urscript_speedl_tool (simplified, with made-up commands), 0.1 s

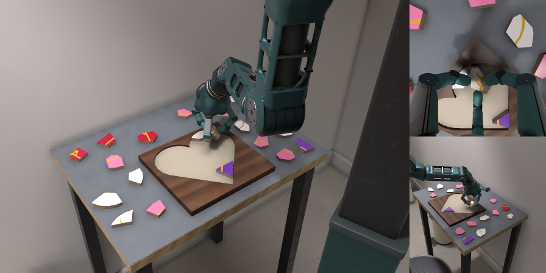R 21 699 931, 0 100 6, 73 4 -69, 27, tips 0 -22 136, 19 11 137, -19 11 136. Base. Camera 731, 0 61 80, 100 0 0

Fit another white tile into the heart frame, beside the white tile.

speedl(in_tool([-0.005, 0.001, 0.029, 0.27, 0.00, 0.03]), a=5)
rq_move(233)
set_thumb([0.000, 0.000, 0.000])
set_index([0.000, 0.000, 0.000])
set_middle([0.000, 0.000, 0.000])
set_base([0.000, 0.000, 0.00])
